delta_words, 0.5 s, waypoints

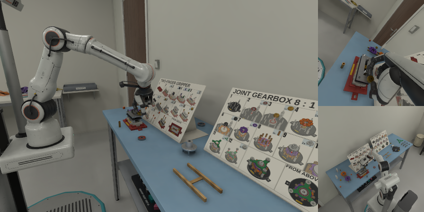R -112 313 955, 0 100 3, -18 -3 98, 0, tips 11 49 154, 38 78 156, 9 63 97, -14 59 87, -31 58 78. Base. Camera 387, 0 26 96, 100 1 0

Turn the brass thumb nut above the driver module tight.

R down 1 near 1 tipaway 0 close 1t512502498i492497497m500500500r500500501l500500501 B500500500
